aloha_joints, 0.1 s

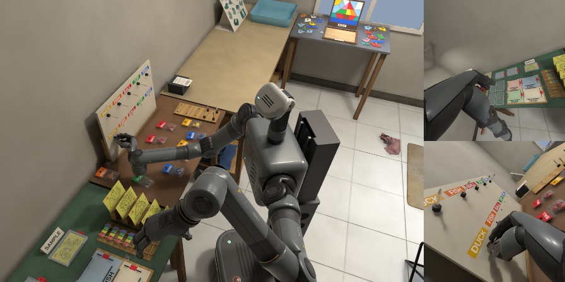R joints 31 14 -3 65 107 75 -6, 711 -433 929, 85 -53 0, -53 -85 0, 7, tips 17 36 123, 25 60 124, 6 59 124, -13 54 121. L joints 57 97 -3 105 98 -103 31, 466 387 1355, 0 0 -100, -100 0 0, 96, tips 17 13 122, 29 -106 123, 6 -107 125, -18 -107 121. Torso joints 652. Base. Camera 414 778 2098, -11 -69 -71, -99 15 1
[0.992, 1.697, -0.056, 1.838, 1.713, -1.801, 0.533, 1.00, 0.017, 0.013, 0.122, 0.029, -0.106, 0.123, 0.006, -0.107, 0.125, -0.018, -0.107, 0.121, 0.546, 0.238, -0.051, 1.143, 1.870, 1.311, -0.098, 0.07, 0.017, 0.036, 0.123, 0.025, 0.060, 0.124, 0.006, 0.059, 0.124, -0.013, 0.054, 0.121, 0.652, 0.000, 0.000, 0.000]

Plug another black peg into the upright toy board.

[0.997, 1.695, -0.059, 1.838, 1.711, -1.802, 0.534, 1.00, 0.017, 0.013, 0.122, 0.029, -0.106, 0.123, 0.006, -0.107, 0.125, -0.018, -0.107, 0.121, 0.541, 0.243, -0.046, 1.153, 1.875, 1.307, -0.105, 0.00, 0.018, 0.048, 0.119, 0.024, 0.052, 0.122, 0.006, 0.056, 0.123, -0.014, 0.055, 0.121, 0.652, 0.000, 0.000, 0.000]
